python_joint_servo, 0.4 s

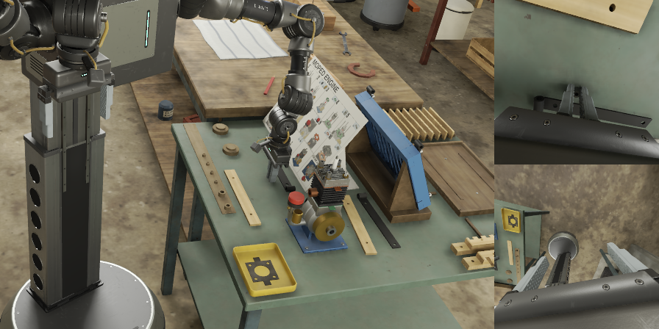R joints -29 146 46 97 -83 46 136, 477 -352 1391, 0 0 -100, 0 -100 0, 110. L joints 64 67 -123 102 -35 -19 1, 307 484 814, 0 0 -100, -90 44 0, 12. Torso joints 888. Base. Camera 1392 -956 2086, -52 63 -57, 69 71 15
right.servo_j([-0.507, 2.552, 0.802, 1.695, -1.457, 0.807, 2.379])
right.gripper.move(0.110)
left.servo_j([1.121, 1.174, -2.139, 1.779, -0.615, -0.340, 0.022])
left.gripper.move(0.012)
torso.move(0.888)
base.move(0.000, 0.000, 0.000)

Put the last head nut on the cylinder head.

right.servo_j([-0.508, 2.552, 0.801, 1.693, -1.457, 0.807, 2.377])
left.servo_j([1.230, 1.203, -2.048, 1.851, -0.817, -0.318, 0.409])
left.gripper.move(0.000)
